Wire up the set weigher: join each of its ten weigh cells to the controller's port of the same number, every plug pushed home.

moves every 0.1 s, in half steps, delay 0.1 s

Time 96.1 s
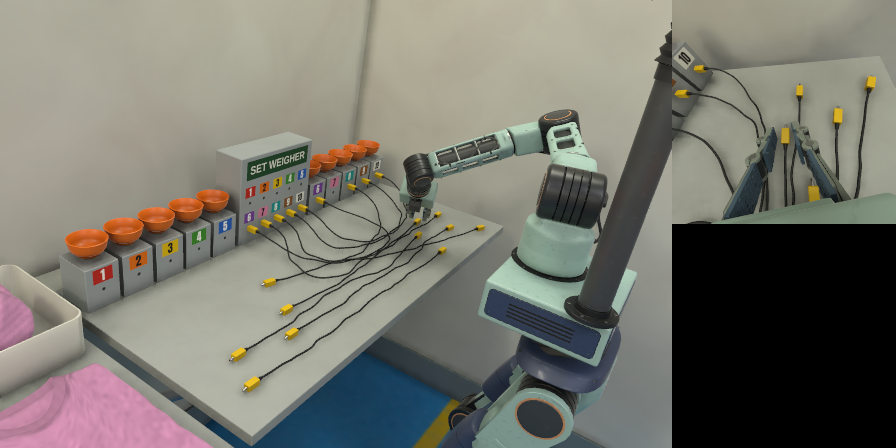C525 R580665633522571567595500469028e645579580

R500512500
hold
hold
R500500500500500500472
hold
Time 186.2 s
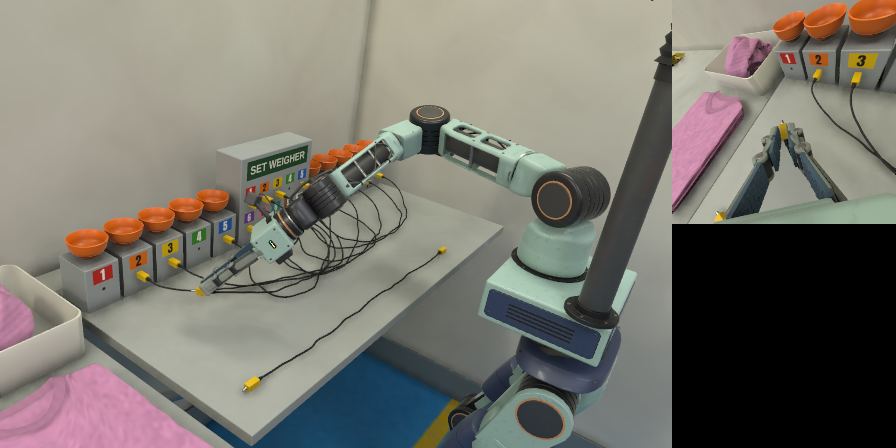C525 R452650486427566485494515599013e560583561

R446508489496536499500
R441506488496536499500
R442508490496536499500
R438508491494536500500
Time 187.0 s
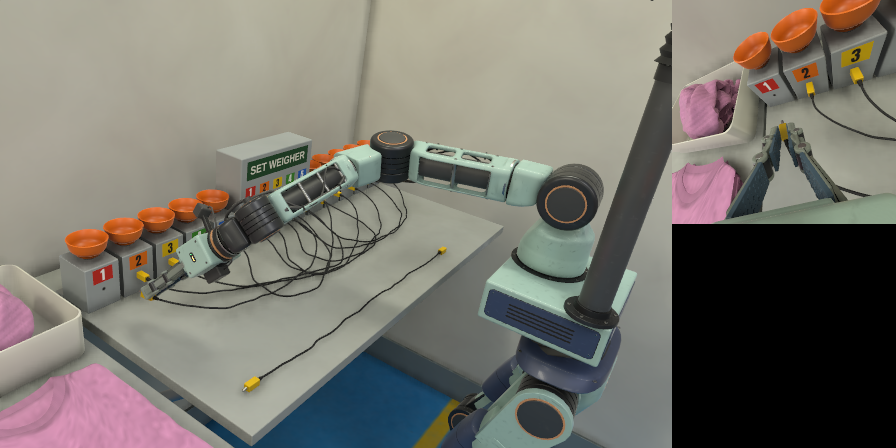C525 R425653483430569520546523586013e537591529

R438516514499512502500
R451514517499504502500
R465512515500500502500
R482506509
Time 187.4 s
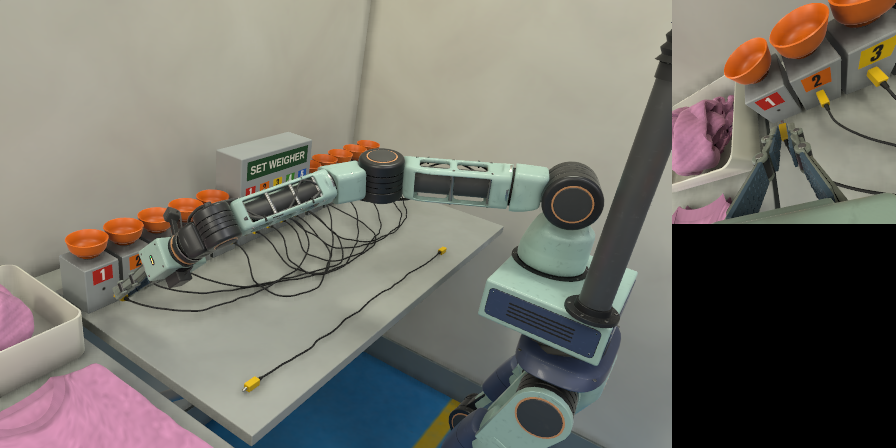C525 R412657485433569527557524579013e532596513

hold
hold
hold
hold
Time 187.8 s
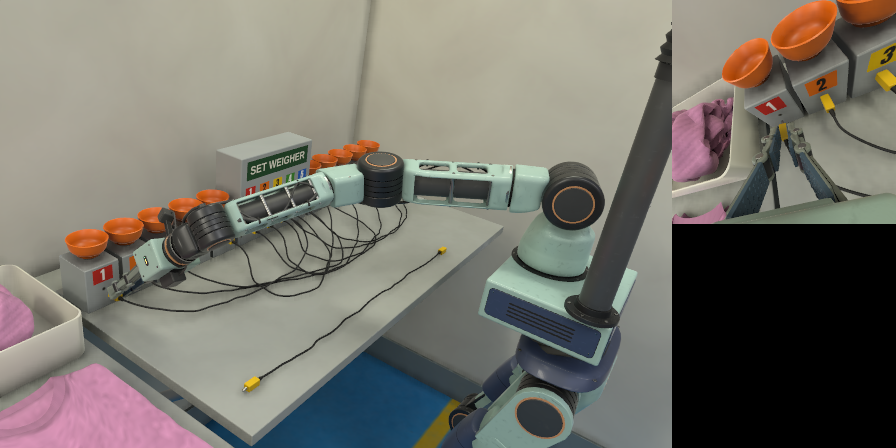C525 R410657486432569527556524579013e532596511

R493500504500502502500
R485500508
R480500511502500501500
R479500514
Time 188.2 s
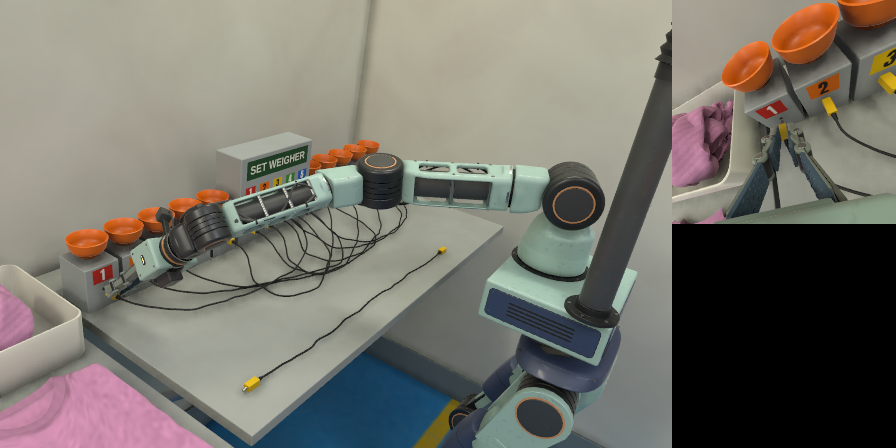C525 R408657487432568528557524579013e532597509

R478500520500500502500
R474500527501500504500
R474500529
hold
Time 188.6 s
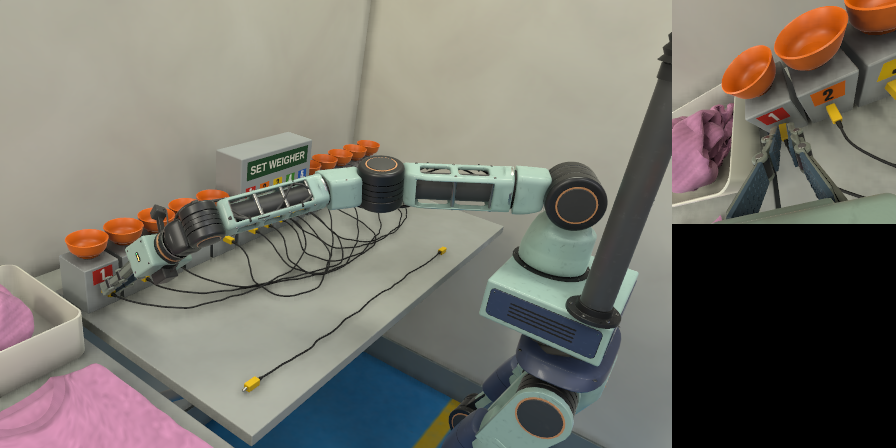C525 R405657489432568527556524579013e531597506

R489500513503502503500
R497500503
R499500502e499506502
Re500506502
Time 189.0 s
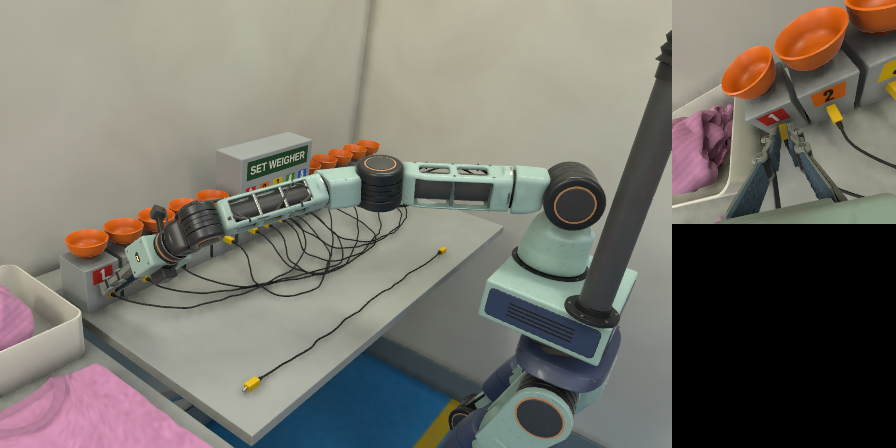C525 R405657489432568528556524579013e531597506

hold
hold
R497500505500500500515
hold
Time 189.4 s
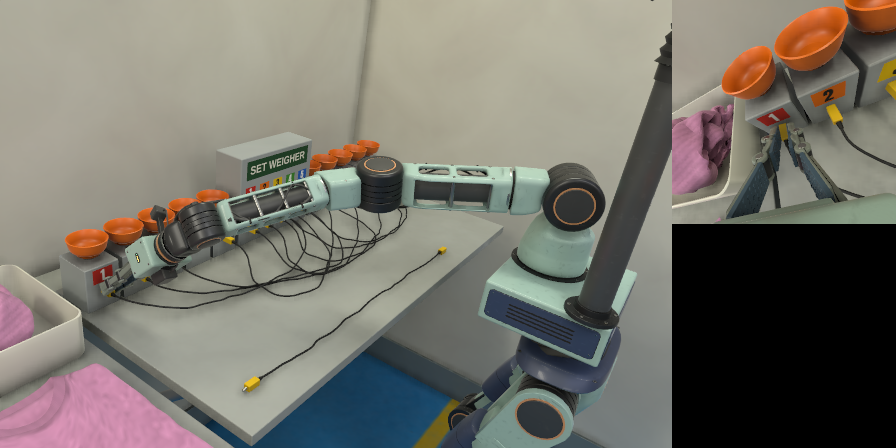C525 R405657489432568528556524579013e531597506

hold
hold
hold
hold
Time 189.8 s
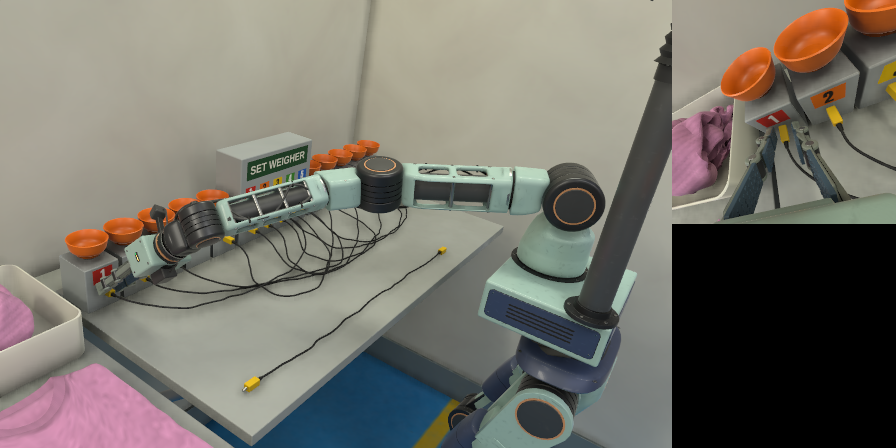C525 R405657490432568528556524579028e531597506

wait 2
R509486494
R519472487
R537464476500498500500
R554466468502492500500e513478559
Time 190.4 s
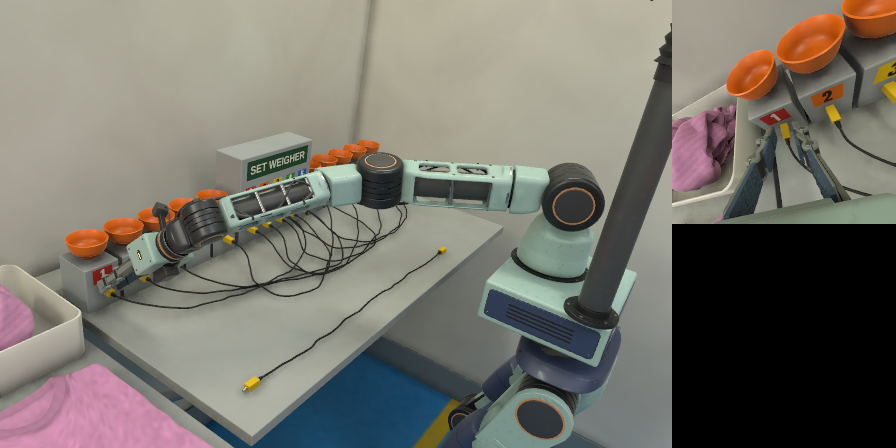C525 R407655488432568528556524579028e531595509

R568472460504480499500e519482576
R576482458506468500500e523478583
R576490460508464500500e526478578
R571494461508462498500e528484567
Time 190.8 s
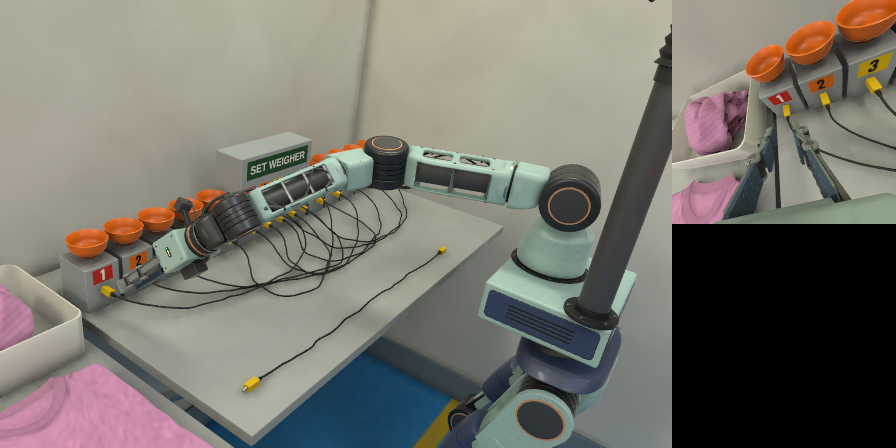C525 R420649480428566520545522587028e535590524

R565498465505462497500e528490561
R560502468506464499500
R560502468506462499500
R558502469508462498500
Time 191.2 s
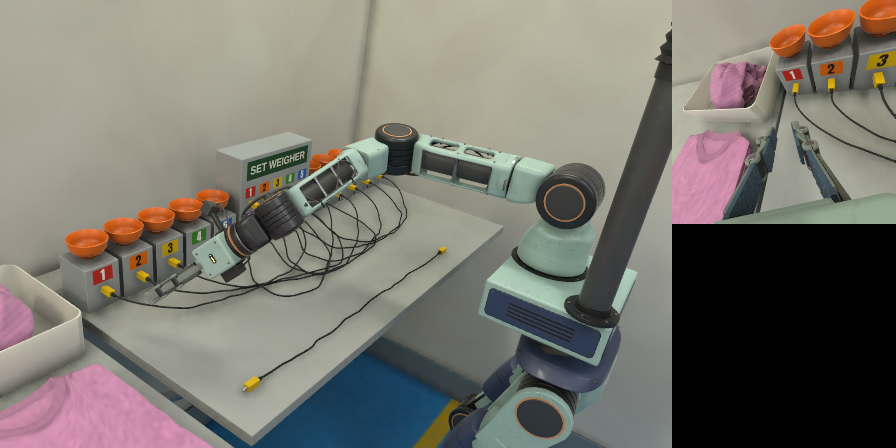C525 R435648473425566504519517597028e541587538

R554502470508462498500
R554504470506464499500
R555504472506464500500
R555502472506462500500e524484529
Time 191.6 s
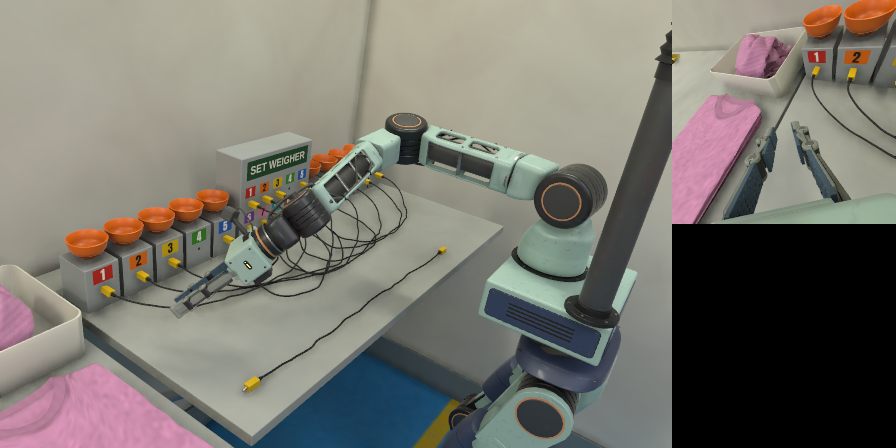C525 R447649466427566486492511599028e547584546

R554504470508462498500e521486524
R556506469508462498500e520480522
R558506467506464499500e516472514
R561510466506464499500
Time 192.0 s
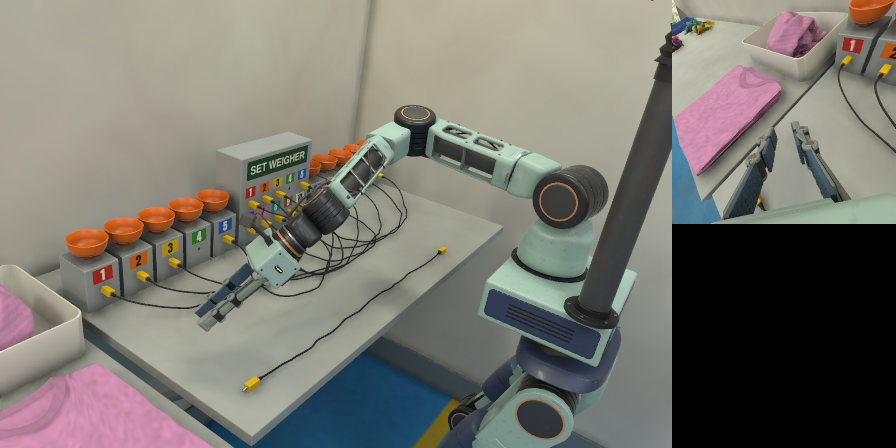C525 R459649459433568470465505593028e552580552

R567512462506462500500
R570516459506464500500
R566522460506472499500
R561530464504480499500
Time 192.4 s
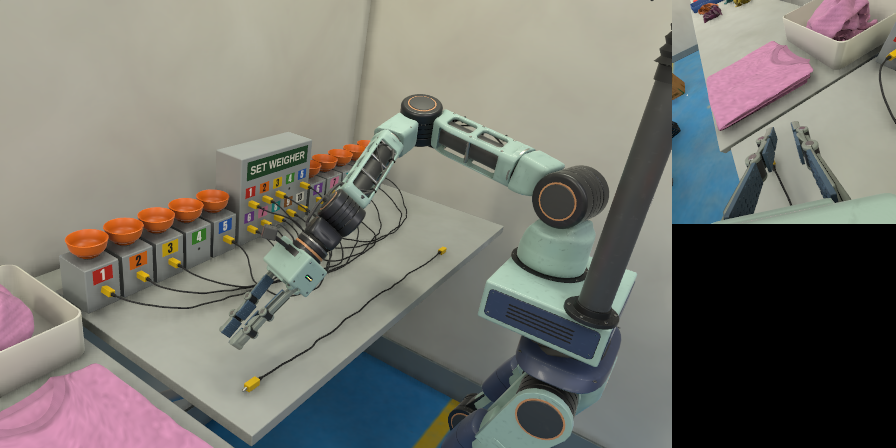C525 R474652451442569457441501581028e554575554

R543534473
R521534486500498498500
R507522494
R502508500
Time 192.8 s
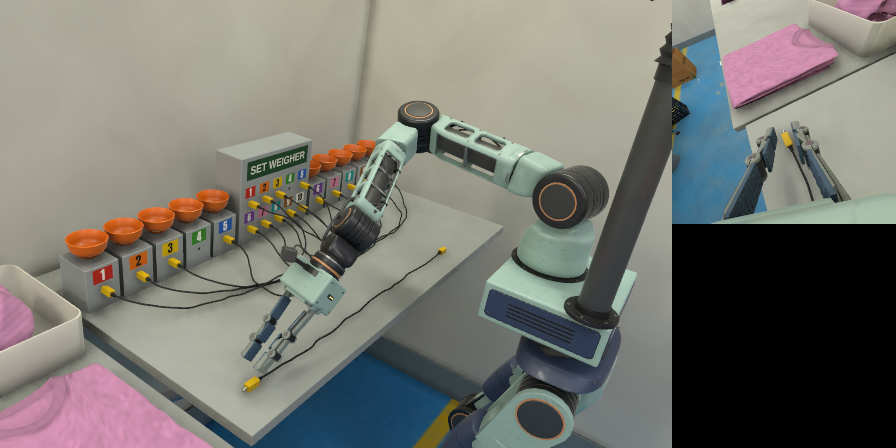C525 R483659445447570453434500575028e553580554

hold
hold
R498514500
R498530500500502500500
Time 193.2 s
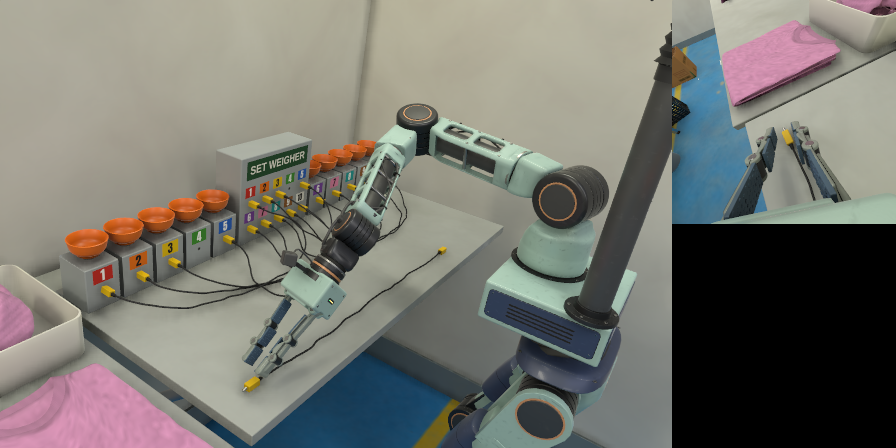C525 R483660445447571453434500575028e553581554

R498532500
R500524500
R502516500
R500512500
